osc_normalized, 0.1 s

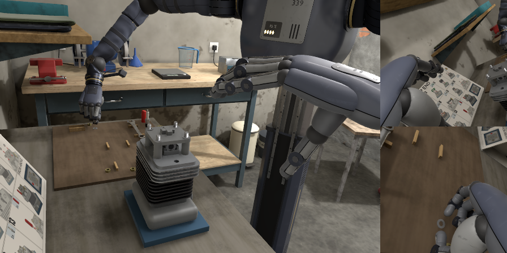R 345 -545 888, 0 0 -100, 67 74 0, 13, tips 17 27 107, 17 67 108, 6 43 74, -10 40 66, -21 39 60. L 594 196 1166, 3 -65 -76, -4 76 -65, 96, tips 15 12 123, 21 -106 124, 4 -107 125, -13 -107 121, -28 -103 103. Base. Camera 895 335 1286, -72 -58 -36, -65 76 7

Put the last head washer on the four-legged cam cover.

[0.007, -0.001, -0.007, 0.000, 0.000, 0.000, 0.72, 0.000, 0.000, 0.000, 0.000, 0.000, 0.000, 0.000, 0.000, 0.000, 0.000, 0.000, 0.000, 0.000, 0.000, 0.000, 0.000, 0.000, 0.000, 0.000, 0.000, 0.000, -1.00, 0.000, 0.000, 0.000, 0.000, 0.000, 0.000, 0.000, 0.000, 0.000, 0.000, 0.000, 0.000, 0.000, 0.000, 0.000, 0.000, 0.000, 0.000]
